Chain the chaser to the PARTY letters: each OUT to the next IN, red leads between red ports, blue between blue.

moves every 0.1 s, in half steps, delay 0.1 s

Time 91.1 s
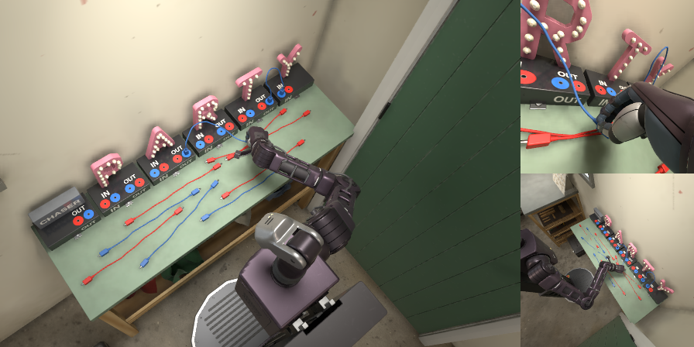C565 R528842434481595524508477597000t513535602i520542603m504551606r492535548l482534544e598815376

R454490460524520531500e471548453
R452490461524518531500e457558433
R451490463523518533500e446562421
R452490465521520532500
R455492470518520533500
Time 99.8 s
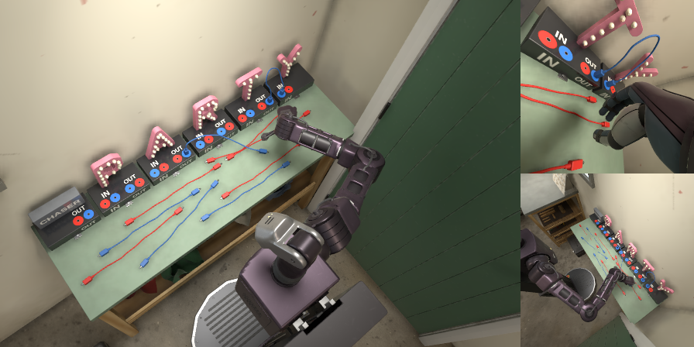C565 R562835451532594511485493599021t512523604i520556605m505556605r492534556l482533551e609788388

B500545500
B500552500
B500552500
B500542500
B500528501
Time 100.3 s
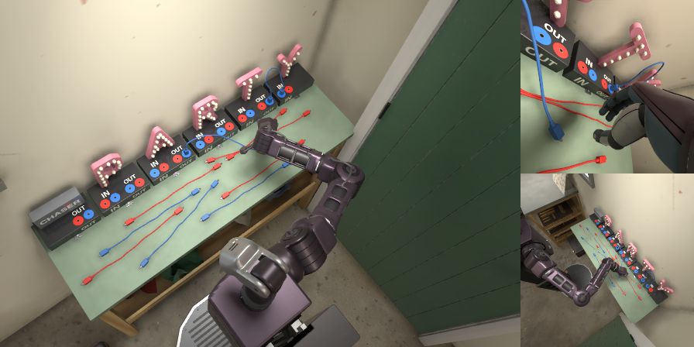C565 R541834435533594512485493599021t512523604i520556605m505556605r492534556l482533551e589788373

hold
hold
hold
hold
hold
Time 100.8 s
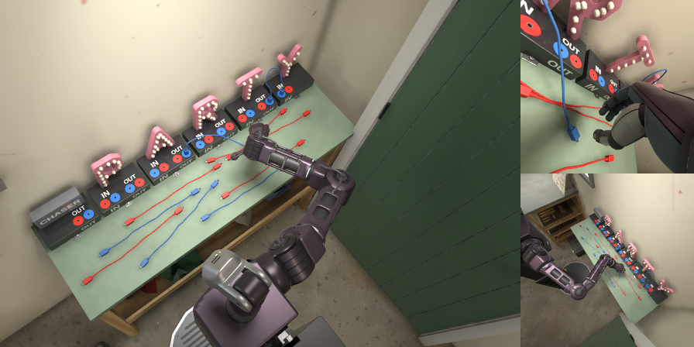C565 R539835433532594511485493599021t512523604i520556605m505556605r492534556l482533551e587788372

hold
hold
hold
hold
hold
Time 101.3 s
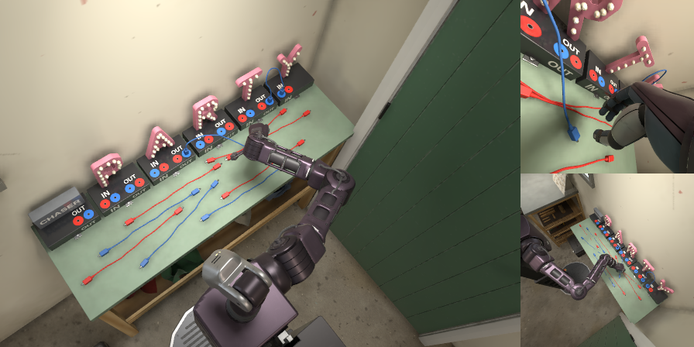C565 R538835433532594511485493599021t512523604i520556605m505556605r492534556l482533551e587788372

hold
R504524499499508510500
R509548503498516520500
R513566504498520525500
R513564504499518521500
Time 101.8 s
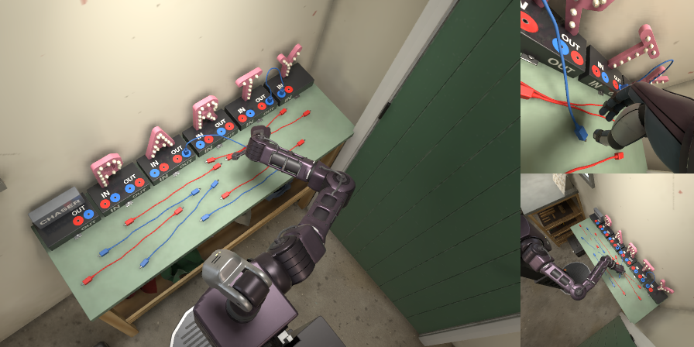C565 R540843433523597508494493600021t512522604i520556605m505556605r492534556l482533551e588790370

R509560503501514517500
R506550502500508513500
R502536501500504506500
R501526498501502503500
R501514498
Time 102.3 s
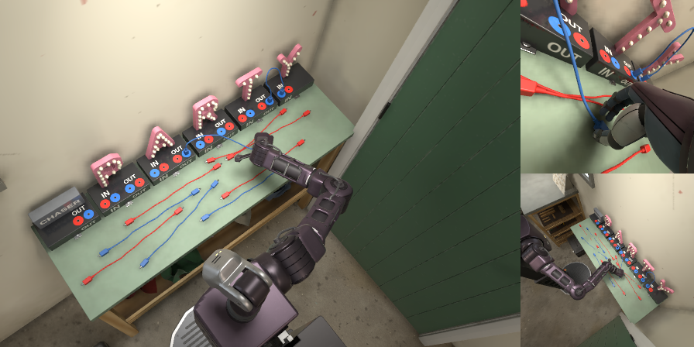C565 R541854434515599506502493600021t512522604i520556605m505556605r492534556l482533551e587795368

hold
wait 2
R498498499t500505500i500494500m500495500
hold
Ri500494500m500495500
Rt500504500i500494500m500495500
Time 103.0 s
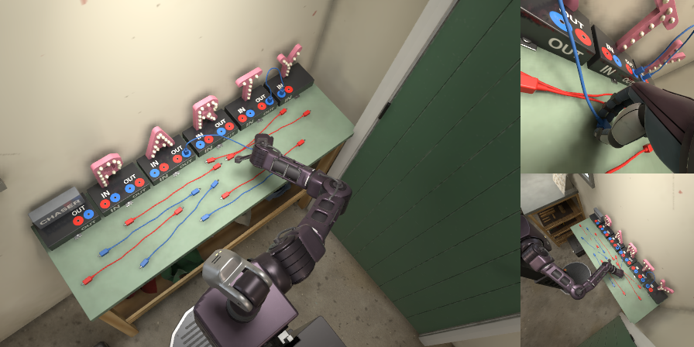C565 R541855434515599507502493600013t512526604i520551606m505552605r492534556l482533551e587795367

Rt500499500i500494500m500499500
Ri499493499
Rt500505499i499497499m500497499l500500499
Rt502514496i499496498m500493497r500500498l500500498
Rt502517495i499496498m499493497
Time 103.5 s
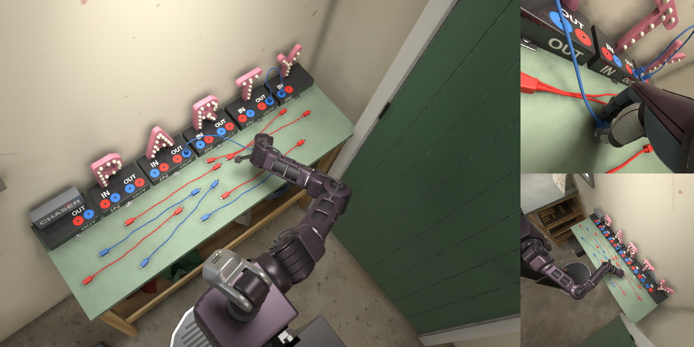C565 R541855434515599507502493600009t512526605i520546606m505549605r492534556l482533550e587795367

Rt502515495r500500497l501500498
Ri498494498m499493497l501501498
Ri498492497m500492497r500500498
Rr500500498l500500498
Rt501515495r500500498l500500498
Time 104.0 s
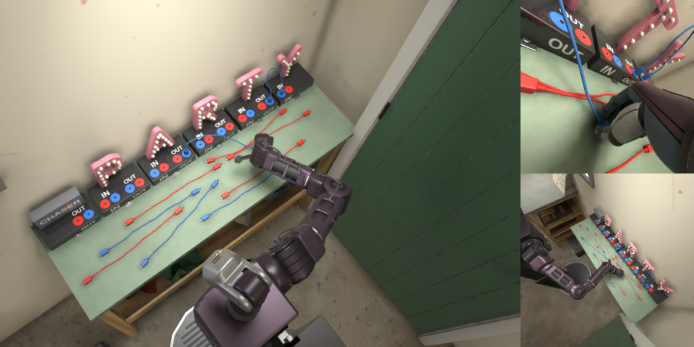C565 R541855434515599507502493600007t513528604i520546606m505549605r492534552l483534547e587795367

Rm500492496r500500498
Rt501516495i498492497r500500498l500500498
R497490497499502502500m499491496r500500498
R493474496501504504500t502517494r500501498l500501498
R486458491501506511500i498491497
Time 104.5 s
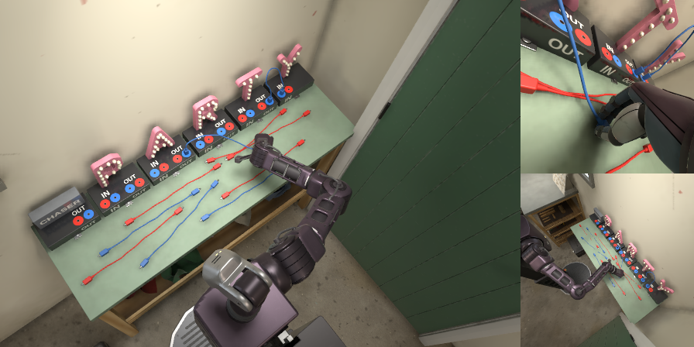C565 R541854434514599506503493600007t513528604i520546605m505549605r492534549l482534544e587795368

R475452481501512521500t502518494
R464456475505516529500
R459466472506520533500t502519493i497491496m500490496r499501499
R459474472508520534500i497490496
R457480471508520534500t502520493m500490495e505508491
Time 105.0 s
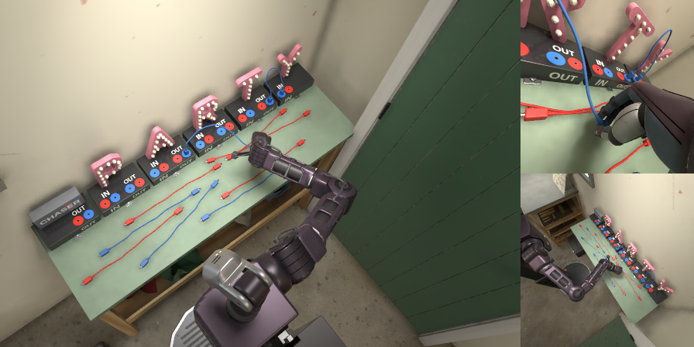C565 R533844430494599509516492598007t513528604i520546606m505549606r492535548l482535543e590794366

R457484471510520535500r500501499
R457488471510520535500
R458488474512520533500
R457488477515518532500
R458490480515518530500
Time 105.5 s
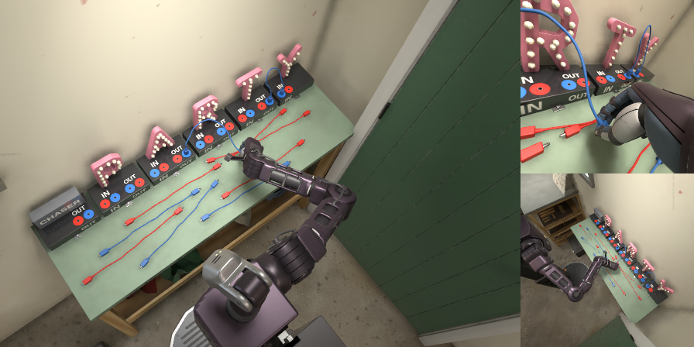C565 R522840424469593521535491593007t513528605i520545606m506548606r491536547l482535543e589800363

R458490482517520531500
R459492484517520531500
R458492486519520532500
R461494489520518530500
R460496493522518528500e465546472
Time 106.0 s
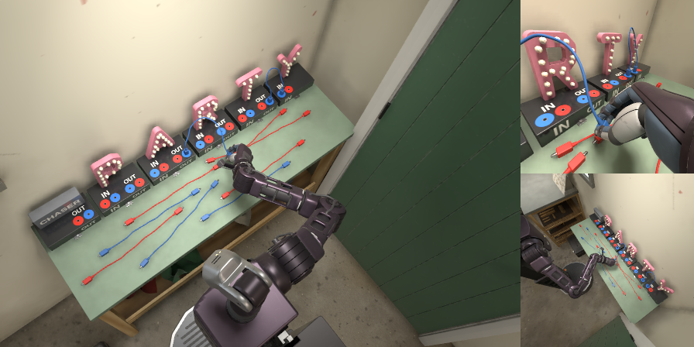C565 R512838421451578540552489584007t513528605i520545606m506548606r491536547l482535543e582812356

R459496497525518527500e456550469
R458496501525518527500e444558458
R457498509525520527500e430562450
R455502515525520525500e418558450
R450506526526518523500e409546462
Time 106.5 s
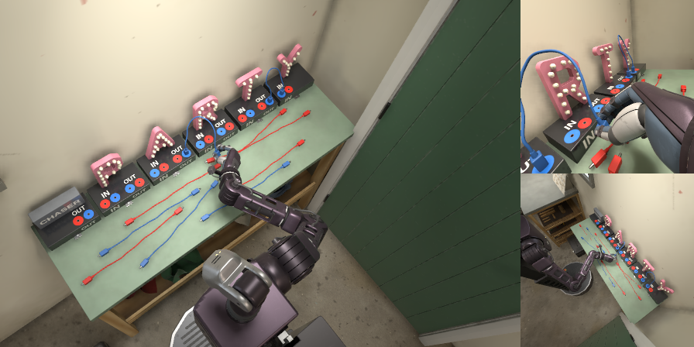C565 R502836422444555562568488573007t513528605i520545606m506548605r491536547l482535543e567825346

R446510535525516521500e411528483
R448510542522514516500e419512503
R456510538515510511500
R472508529509506505500
R487502515505502504500
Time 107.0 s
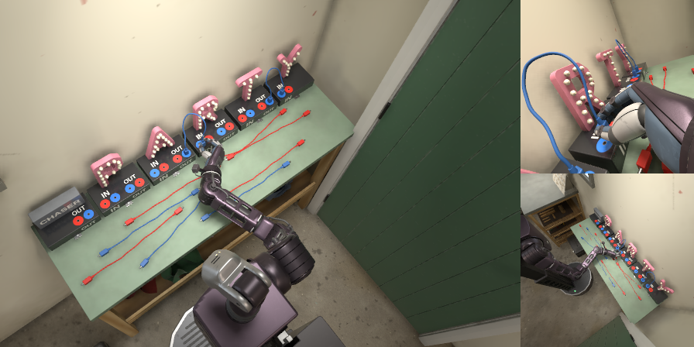C565 R490838432445535576577486562007t513528605i520545606m506548605r491536547l482535543e550829345

R497500503502500501500
hold
hold
R499498497
hold
R501500498496500501500
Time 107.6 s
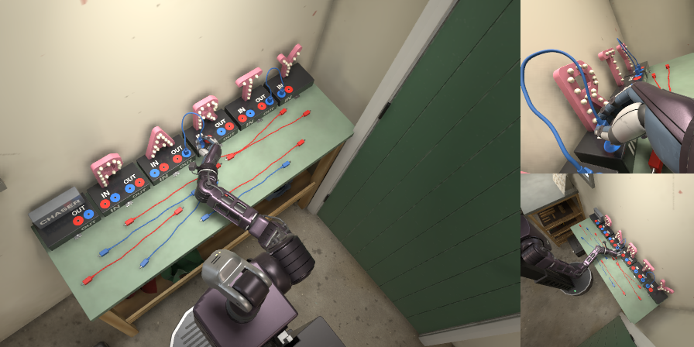C565 R489838433446534577578486561007t513528605i520545606m506548605r491536547l482535543e549828346

R500506500490500505500
R501508503487500506500
R499508502
R498508499
R499512497
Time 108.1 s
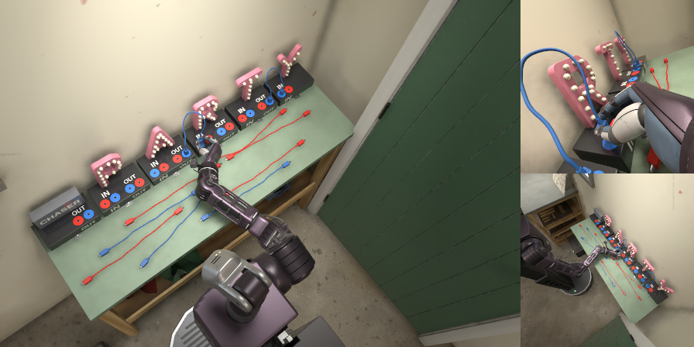C565 R490840433444537574578492562007t513528605i520545606m506548605r491536547l482535543e549828346

R499514497500496500500
R499518497498490499500
R499522497498484499500
R499526497498482499500
R499524497498486499500
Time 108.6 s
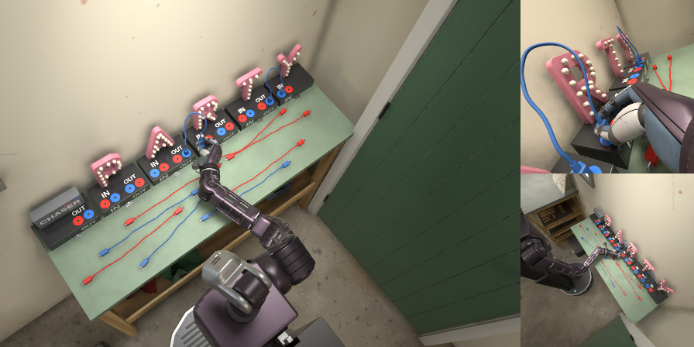C565 R490843433439537570573492567007t514528605i521546606m506549606r491536547l482535543e552828346

R499520497498492499500
R496518499
hold
hold
R499508497498500499500t500510497i498494498m499494498
R499500497500500500500t500501500i500500501m500499500
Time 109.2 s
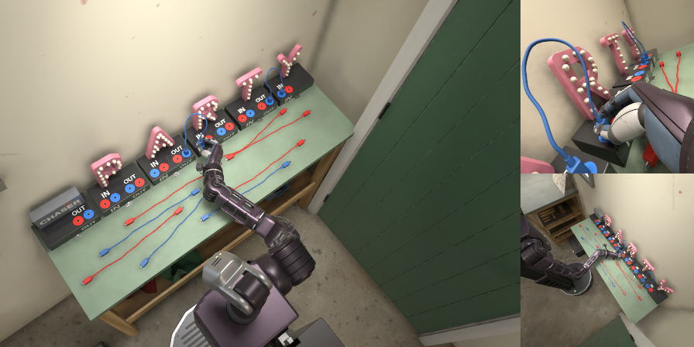C565 R490843433436536568570492571007t515529605i521547606m507550606r491536547l482535543e554828346

R499498497t500498500i500502500m500502500
R501498496t500496500i500504500m500504500
R514490482499498497500t500493499i499508498m500507499r500500501l500500501e530496497
R529482463496494494500t499494499i500512497m499505499r500497503l500499503e557492493
R541476452489486488500t498498500i499512498r500498505
